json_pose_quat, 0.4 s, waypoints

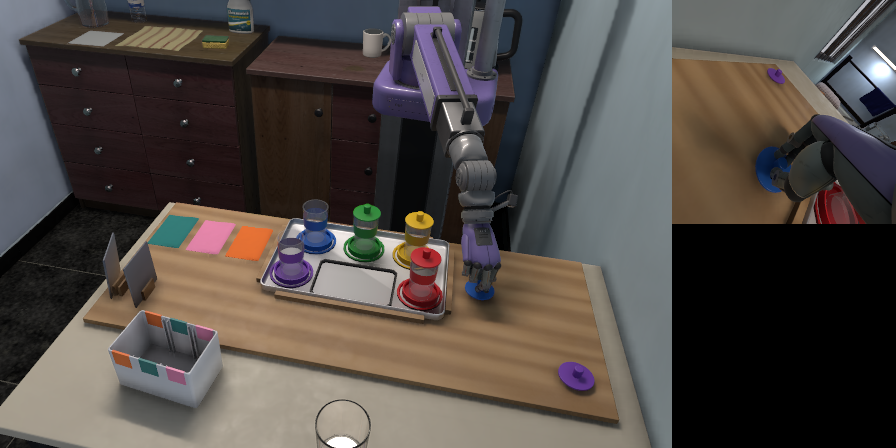R 662 258 879, 0 0 -100, 93 37 0, 10, tips 16 36 121, 23 62 123, 7 59 123, -8 30 74, -17 31 66. Base. Camera 1564 181 1662, -77 -22 -60, -29 96 2
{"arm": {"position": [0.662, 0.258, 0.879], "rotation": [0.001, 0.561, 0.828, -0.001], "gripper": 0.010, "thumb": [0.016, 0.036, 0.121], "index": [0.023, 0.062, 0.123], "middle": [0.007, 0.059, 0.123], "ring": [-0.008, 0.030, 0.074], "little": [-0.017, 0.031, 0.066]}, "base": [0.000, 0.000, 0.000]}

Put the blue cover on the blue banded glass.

{"arm": {"position": [0.661, 0.254, 0.915], "rotation": [0.002, 0.561, 0.828, -0.002], "gripper": 0.000, "thumb": [0.015, 0.043, 0.119], "index": [0.023, 0.060, 0.122], "middle": [0.006, 0.052, 0.120], "ring": [-0.008, 0.029, 0.068], "little": [-0.016, 0.030, 0.060]}}
